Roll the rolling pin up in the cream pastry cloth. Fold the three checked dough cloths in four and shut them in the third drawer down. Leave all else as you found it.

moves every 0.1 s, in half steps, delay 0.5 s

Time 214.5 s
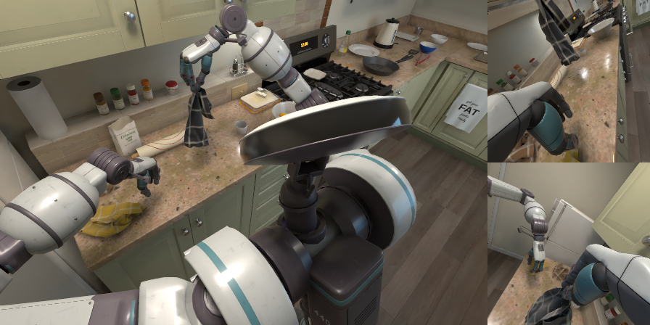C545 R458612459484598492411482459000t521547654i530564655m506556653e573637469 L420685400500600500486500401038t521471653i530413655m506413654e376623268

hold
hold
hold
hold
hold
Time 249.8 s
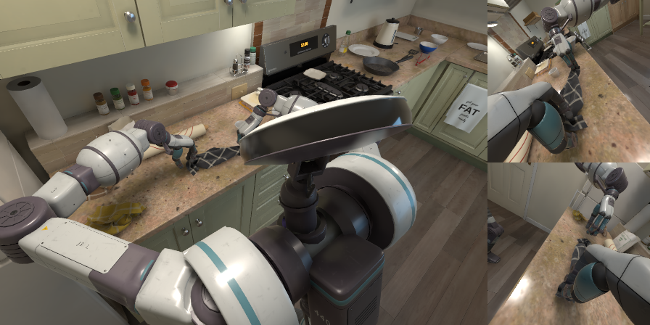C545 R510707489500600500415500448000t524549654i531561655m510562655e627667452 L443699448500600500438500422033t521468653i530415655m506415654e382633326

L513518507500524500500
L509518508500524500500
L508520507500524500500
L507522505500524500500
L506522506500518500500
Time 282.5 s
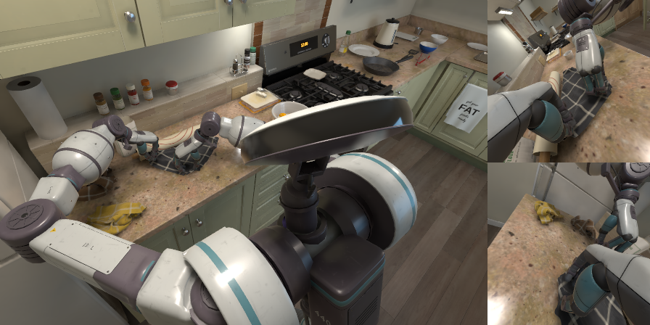C545 R442714455500600501402500480029t521531653i530582654m506578655e578683455 L402704458500600500438500421000t518449653i530439654m506433655e383639329

Rt500506500m500494500
Rt500506500i500495500m500494500
Rt500506500i500493500m500494500
Rt500506499i500493499m500494499
Rt500507499i500493499m500494499
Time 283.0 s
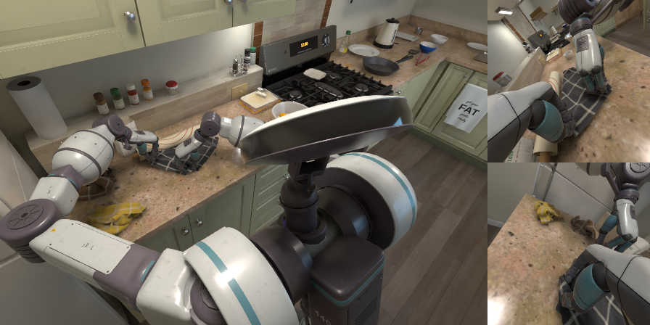C545 R442714455500600501402500480015t521538654i530577655m506571655e578683455 L402704458500600500438500421000t518449653i530439654m506433655e383639329

Ri500493499
Rt500501500
Ri500494500m500499500
Ri500494499m500499499
Rt501515495i500491496m500495497
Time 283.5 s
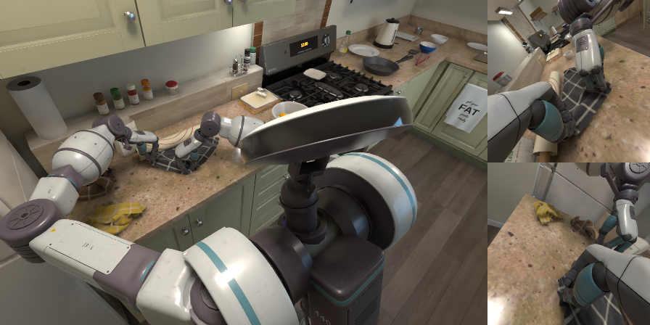C545 R442714455499600501402499480001t521545654i530570655m506564655e578683455 L402705458500600500438500421000t518449653i530439654m506433655e383639329

Rt503528490i499484492m501490495
R503510501t505539483i498479488m501487493
Ri498478488
Rm501489494
R500508500i497477489
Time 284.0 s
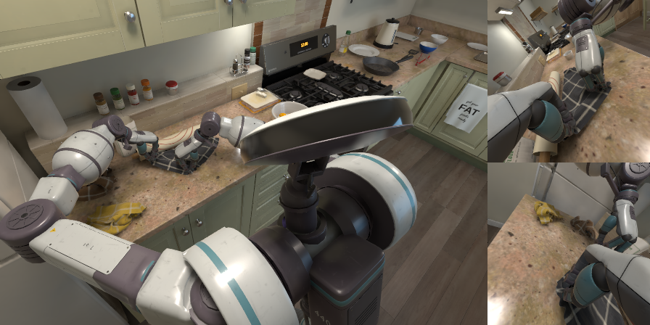C545 R442714455499600501402499480000t521545654i530563655m506562655e578683455 L402705458500600500438500421000t518449653i530439654m506433655e383639329

hold
R500510500
hold
hold
R500508500
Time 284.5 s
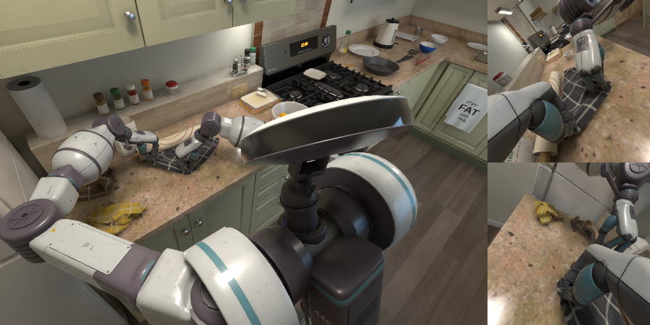C545 R442714455499600501402499480000t521548653i531564655m506560654e578683455 L402704458500600500438500421000t518449653i530439654m506433655e383639329

hold
R500510500
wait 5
R500508500
hold
R500510500
hold
hold
hold
hold
R503502501 L500496500
R505494504499498498500 L503490498500498500500
R507484505 L504480495500496500500
R510472506500496500500 L506474490500496500500
R513464507500496500500 L509468488500496500500
R516462507499494498500 L511468487500496500500
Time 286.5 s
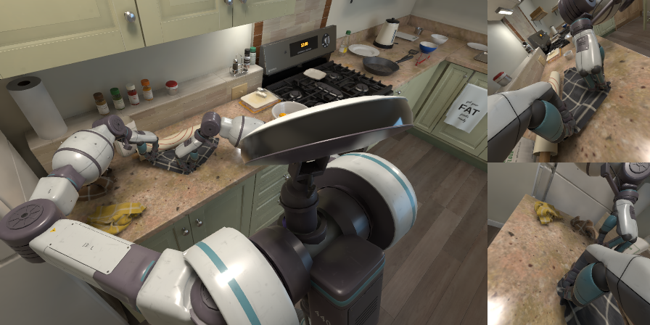C545 R443714455499600500402499480000t521548653i530565655m507560654e578683455 L402704458500600500438500421000t518449653i530439654m506433655e383639329

R516462507499494498500 L511470487500494500500
R514462508499494498500 L511470487499492498500e492476482
R514460508499492498500 L511468487499492498500
R514460508500490500500 L513468486500490500500
R516462507500490500500 L517472486500490500500
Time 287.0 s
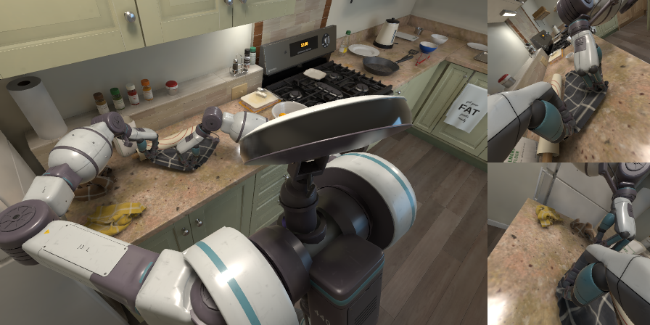C545 R445708456500600500403500477000t521548653i530565655m508560654e579681456 L404698456500600500441500420000t518449653i530439654m506433655e382636326

R516462507500490500500 L517470486500490500500
R517460509499490498500 L518468487500490500500
R516462507499488498500 L519470489500490500500
R517462506499488498500 L522470490500490500500
R517464506500490500500 L523472487499490498500e497474486
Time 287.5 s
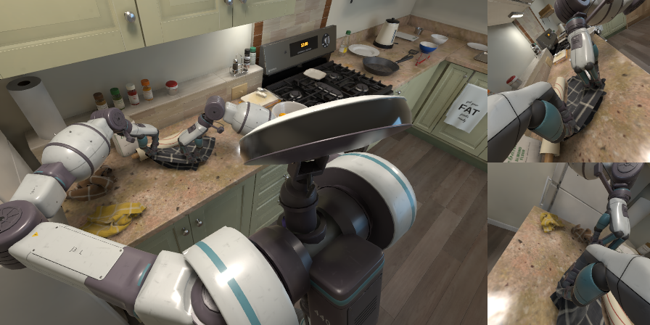C545 R449698458500600500405500470000t521548653i530565655m508560654e580676458 L407690452500600500447500415000t518449653i530439654m506433655e380631321

R516464507500492500500 L521472488500490500500
R514468504500492500500 L520476491500492500500
R511478503499492498500 L518484492499494498500
R506484503 L511488496500494500500
R502490503 L505492497
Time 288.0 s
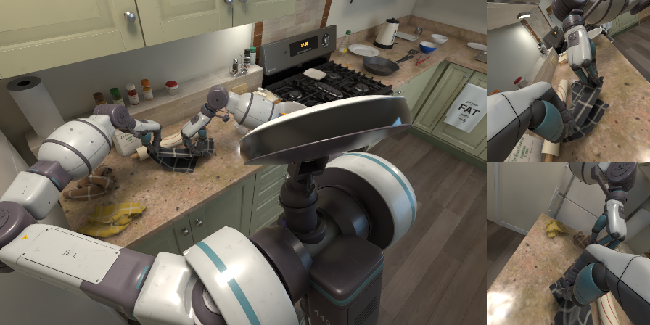C545 R454686460500600500408500460000t521548653i530565655m508560654e581670461 L413682449500600500455500411000t518449653i530439654m506433655e379625316

hold
hold
hold
hold
hold
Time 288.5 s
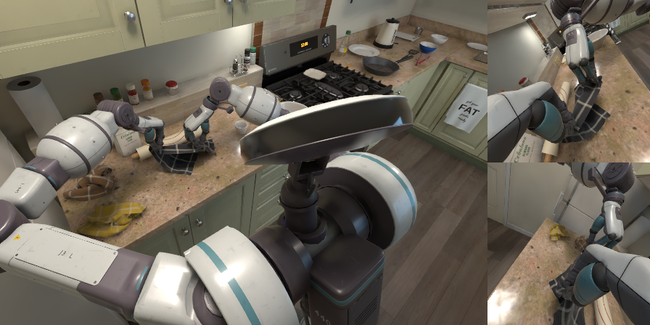C545 R456680461501600500410500456000t521548653i530565655m508560654e581667462 L417677447500600500461500408000t518449653i530439654m506433655e378621315

hold
R503492498 L505494497
R510482497501504502500 L510484494502498499500
R516468496499506503500 L515472489
R519462494499508503500 L521464484502496499500
R522454494499510503500e525480507 L524456482502496499500
R523450492499512503500e527478508 L528454480503496498500e496474481
R526448492498512504500e529480507 L528454480503496498500
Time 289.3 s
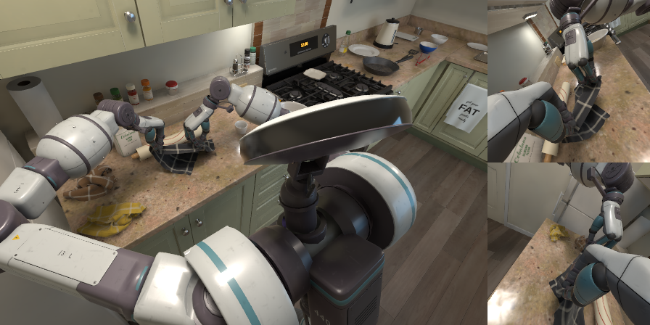C545 R457679461500600500410500456000t521548653i530565655m508560654e582667462 L417676447500600500461501408000t518449653i530439654m506433655e378620314

R525450491498512504500 L529454479503496498500
R525450491498512504500 L528454477502496499500
R523452492499514503500 L528454477502496499500
R525452491499512503500 L528456477503496498500
R525452491499512503500 L530456476503496498500e500476479
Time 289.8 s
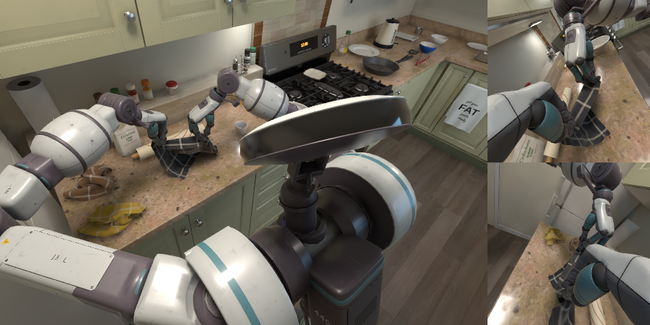C545 R462667459497600499406497465000t521548653i530565655m508560654e588662464 L424665442501600503464503407000t518449653i530439654m506433655e377615310

R524452489499512503500 L530456476
R524454486499510503500 L530456476502498499500
R525458488498508504500 L532460475502498496500
R524454489498506505500 L532458475503500498500
R524456489500506504500 L531458473503500498500
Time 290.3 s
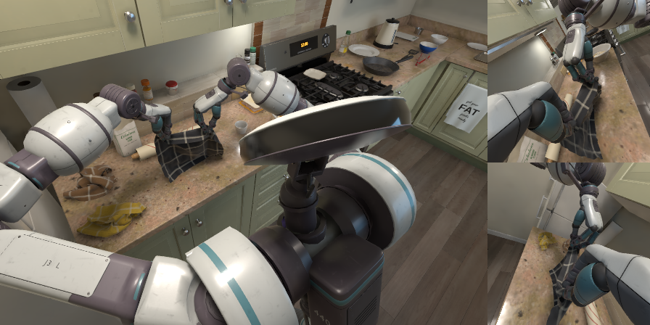C545 R469654457494600499403494476000t521548653i530565655m508560654e594657464 L431653437502600506468507406000t518449653i530439654m506433655e377610305

R525458488499508503500 L531458473503500498500
R526456485499508503500 L533460472503500498500e502476483
R525458483499506503500 L533462472503500498500
R523462487498506504500 L531464473503500498500
R519466489498506504500 L526468476
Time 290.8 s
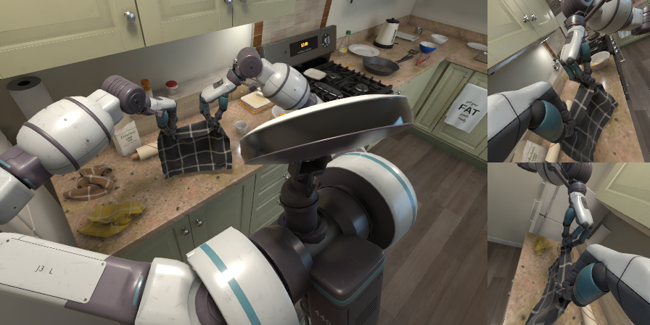C545 R475642454490600499402490483000t521548653i530565655m508560654e600653464 L439642430503600509469510406000t518449653i530439654m506433655e377606301

R516474491499504503500 L521476481502500499500
R510482494501504502500 L515482487
R505490497500502500500 L508492493
hold
hold
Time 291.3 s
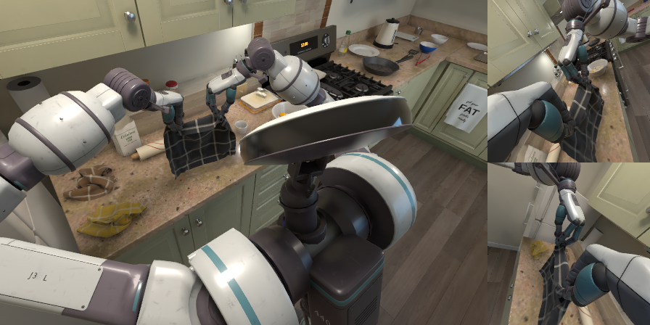C545 R481632450487599499401487490000t521548653i530565655m508560654e604649465 L447632423504599512469513406000t518449653i530439654m506433655e377601297

hold
hold
hold
hold
hold
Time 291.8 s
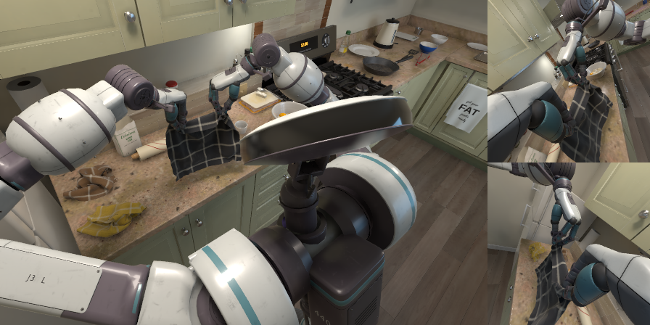C545 R482629449486599499401486491000t521548653i530565655m508560654e605647465 L450630422504599513469514406000t518449653i530439654m506433655e378600296

hold
hold
hold
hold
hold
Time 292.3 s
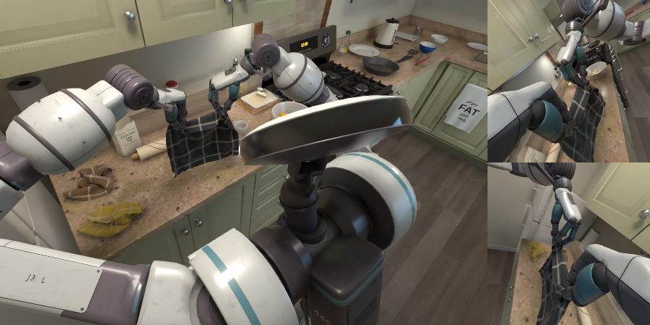C545 R482629449486599499401486491000t521548653i530565655m508560654e605647465 L449630422505599513469514406000t518449653i530439654m506433655e378600296

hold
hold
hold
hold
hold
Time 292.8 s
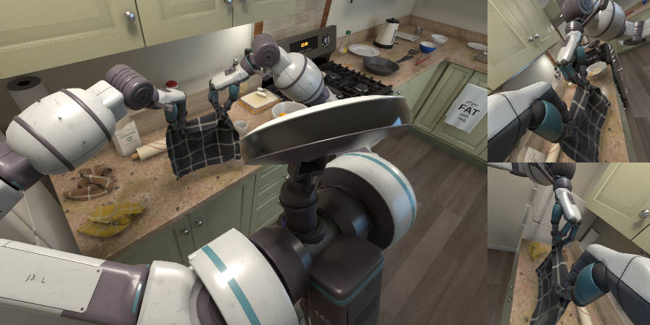C545 R482630449486599499401486491000t521548653i530565655m508560654e605647465 L449630422505599513469514406000t518449653i530439654m506433655e378600296

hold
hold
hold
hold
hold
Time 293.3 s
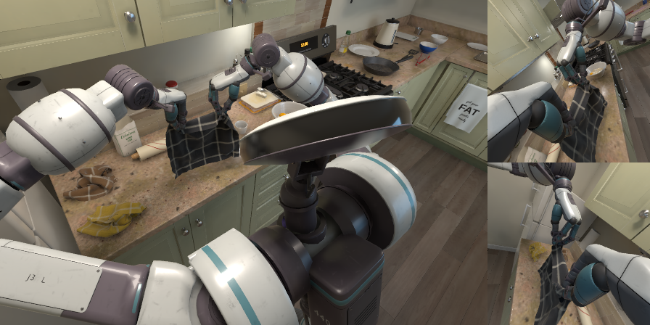C545 R482630449486599499401486491000t521548653i530565655m508560654e605647465 L449630422505599513469514406000t518449653i530439654m506433655e378600296

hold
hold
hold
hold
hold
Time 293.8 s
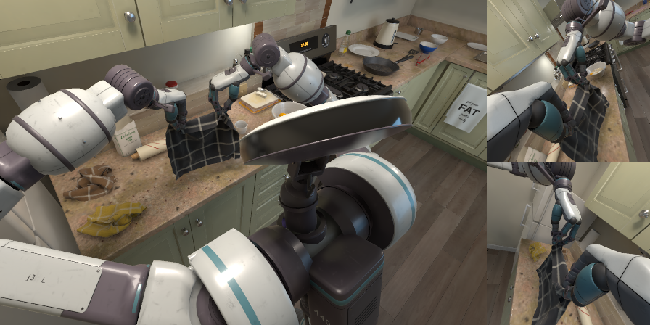C545 R482630449486599499401486491000t521548653i530565655m508560654e605647465 L449630422505599513469514406000t518449653i530439654m506433655e378600296

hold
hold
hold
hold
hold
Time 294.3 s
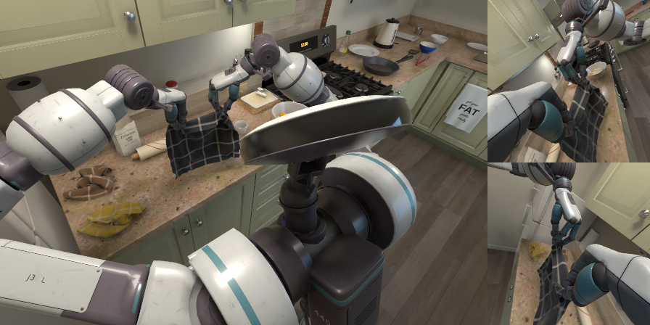C545 R482630449486599499401486491000t521548653i530565655m508560654e605647465 L449630422505599513469514406000t518449653i530439654m506433655e378600296

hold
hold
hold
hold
B494500500
B480500500
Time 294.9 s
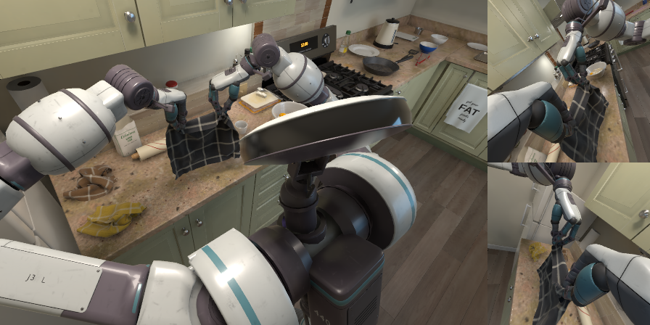C545 R482630449486599499401486491000t521548653i530565655m508560654e605647465 L449630422505599513469514406000t518449653i530439654m506433655e378600296

B464500500
B452500499
B450500499
R507494489 B457500499
B473500500
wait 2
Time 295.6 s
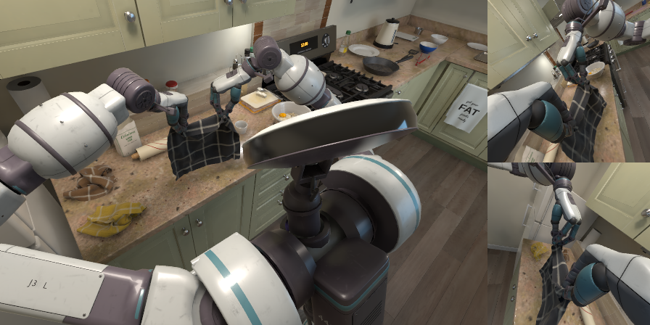C545 R487631443487599498401487491000t521548653i530565655m508560654e613647455 L454631416505599512469513406000t518449653i530439654m506433655e385600286

hold
hold
hold
hold
hold
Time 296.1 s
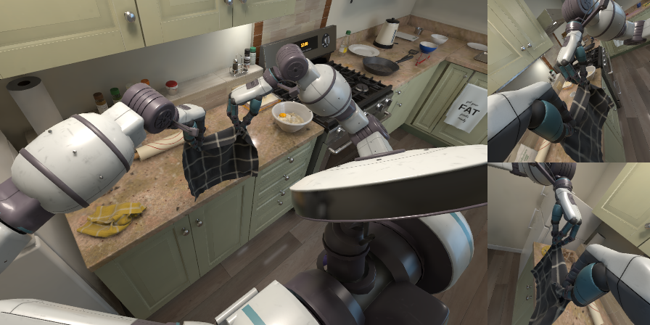C545 R499629428486599500401486491000t521548653i530565655m508560654e621647445 L466629401504599514469514406000t518449653i530439654m506433655e393600276

hold
hold
hold
R502500496 L502500496
R503506494 L505506493
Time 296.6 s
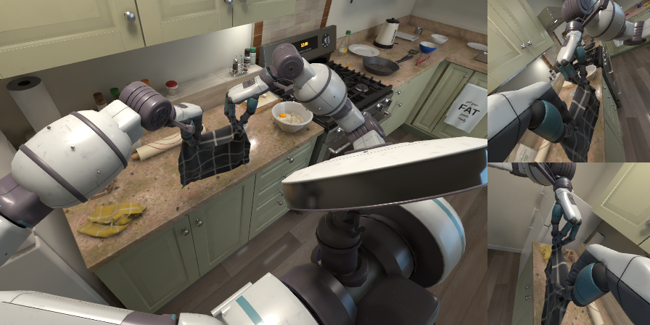C545 R498629429486599499401486491000t521548653i530565655m508560654e620647445 L465629402504599513469514406000t518449653i530439654m506433655e392600277

R503516494 L506516490
R505530493 L508530486
R507538492 L511538482
R507546489 L512546481
R507548489 L512548481
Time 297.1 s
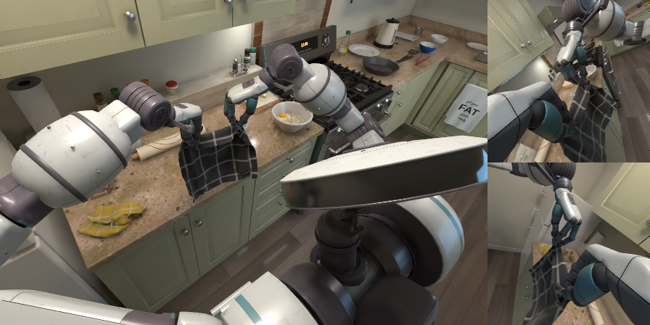C545 R497630429486599499401486491000t521548653i530565655m508560654e620648445 L464630402505599513469514406000t518449653i530439654m506433655e392600276

R507552492 L510552485e496520489
R504552495 L507552492e496514489
R501554497 L501554497
R499556498 L500556500
R500560500 L498562501
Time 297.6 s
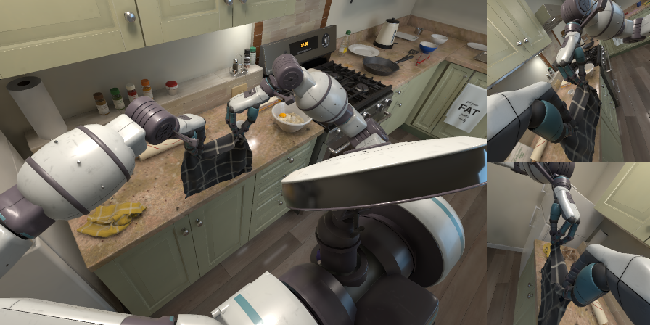C545 R499638427486599499401486491000t521548653i530565655m508560654e625651443 L467638399505599513469514406000t518449653i530439654m506433655e391604274

R501560502500502500500 L498560504
R501558502 L496558505
R500554500 L498554504e498520501
R500548500 L497548506
R497542502 L493542508
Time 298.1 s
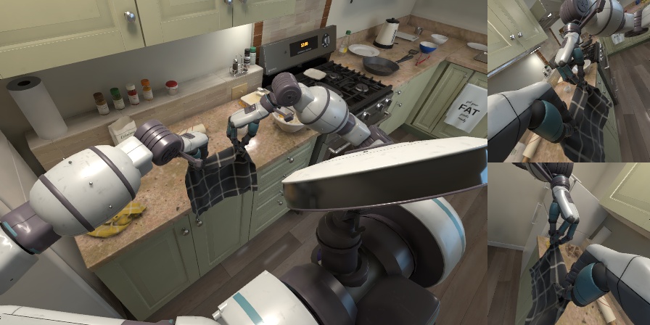C545 R499653426486599499401486491000t521548653i530565655m508560654e632659439 L468653396505599513469514406000t518449653i530439654m506433655e390611272

R493538511 L488538516
R484534521 L482534524
R477532529 L477532532
R474532535 L471530537
R471530542 L466528542e501510518
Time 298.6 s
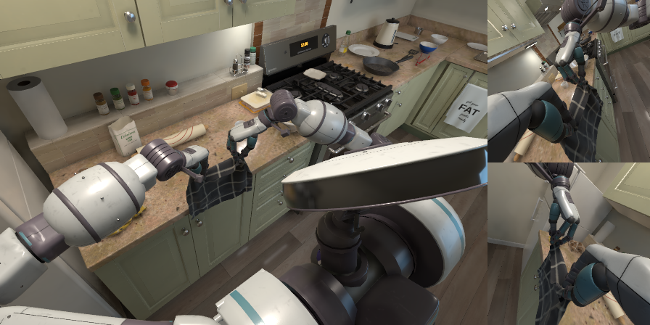C545 R499667426486599499401486492000t521548653i530565655m508560654e636664436 L467667398505599513469514406000t518449653i530439654m506433655e390617273

R468528546 L466528545e502506524
R465524547 L466524549503498501500e502508529
R465528547e469512506 L465530547e502514529
R466526545 L465524547
R469526543501500502500 L467524544
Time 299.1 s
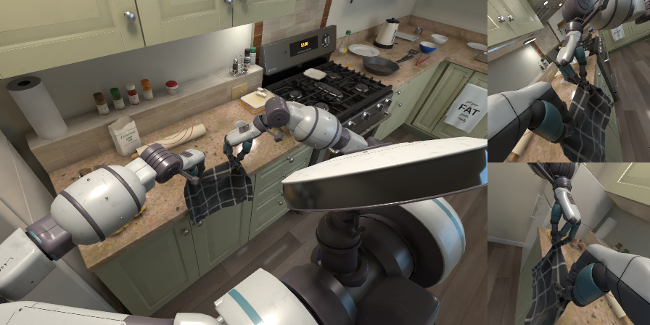C545 R494676433487599499401487492000t521548653i530565655m508560654e632668435 L462676405505599512469513406000t518449653i530439654m506433655e390621278

R472530539 L470530540
R472528539 L472528539
R471526537 L472526539
R471528537 L469528538e505508525
R472526539 L469526538
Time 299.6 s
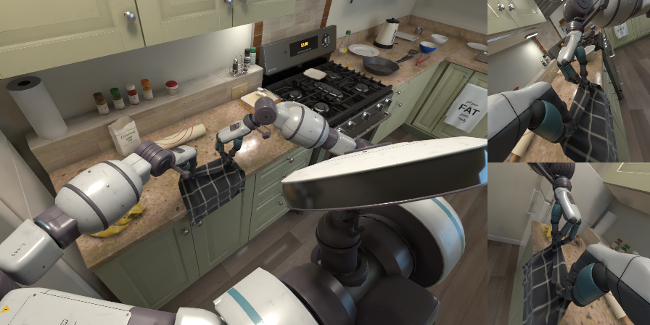C545 R485683445487599499401487492000t521548653i530565655m508560654e623671437 L453683417504599513469514406000t518449653i530439654m506433655e391624285

R473526538 L472526539
R473526538 L473528538
R471528537 L472528539
R470528540 L469526538
R470526540 L472526539e508512530
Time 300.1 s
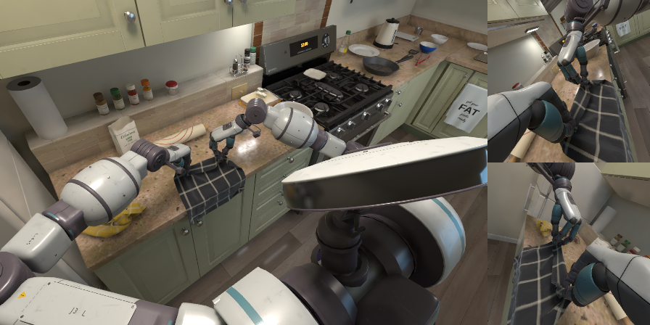C545 R478690455486599498401486492000t521548653i530565655m508560654e615675437 L445690427505599513469514406000t518449653i530439654m506433655e392627292

R473524538 L472524536e509510527
R477522532 L475520533e508510526
R483514526 L482514524
R487512517 L487512517
L494504510
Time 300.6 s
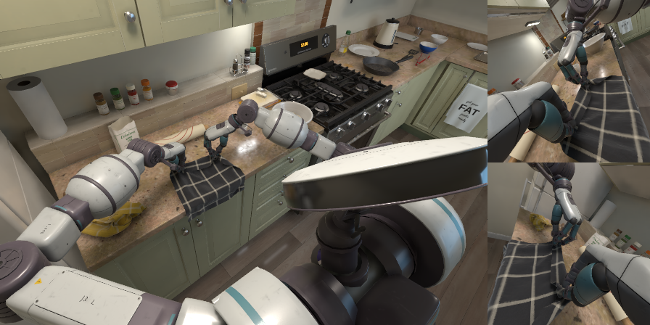C545 R470697465486599498401486492000t521548653i530565655m508560654e606677437 L438697438504599513469514406000t518449653i530439654m506433655e394632300

R499500503
hold
R500502500
hold
hold
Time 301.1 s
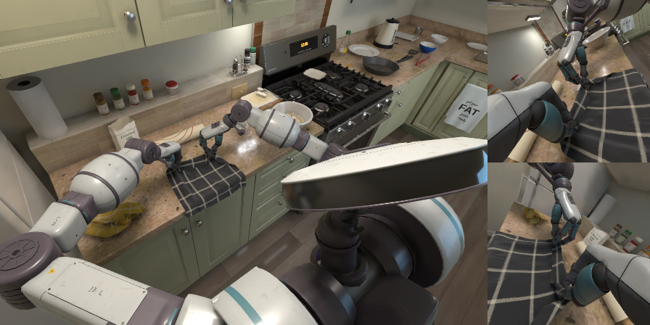C545 R465702472486599498401486492000t522548653i530565655m508560654e600678438 L432702444504599513469514406000t518449653i530439654m506433655e396634304

hold
hold
hold
hold
hold
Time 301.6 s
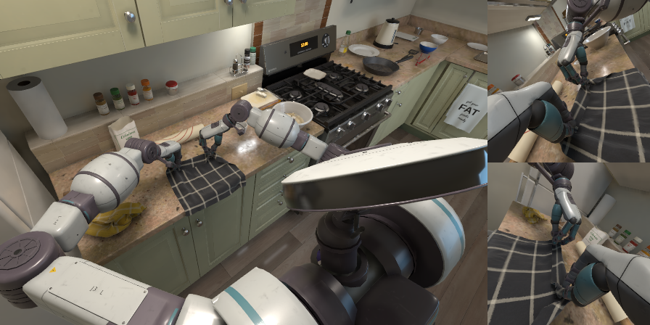C545 R465702472486599499401486492000t522548653i530565655m508560654e600678438 L432702445504599514469514406000t518449653i530439654m506433655e396634304

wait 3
R496500505501500497500 L498502504497500499500
R492502509501500493500 L493504508494500501500
R485504518501500490500 L489506518490500503500
R481506522500500488500e460476511 L486508524489500504500
R476506527501500486500 L485510527487500505500
R476506530502500483500 L483510526485500506500
